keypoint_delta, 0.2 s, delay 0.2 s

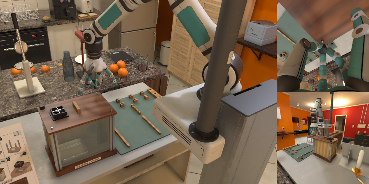R -176 624 1050, 1 100 0, -51 0 86, 16, tips 0 -15 146, 90 -29 145, 10 12 146, -10 14 146, -90 -29 145. Base. Camera 935, 2 53 85, 100 -5 0

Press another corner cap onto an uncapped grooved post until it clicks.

R500511500492499513507499487t500527480i499500500m484479482r515478482l500500500 B500500500
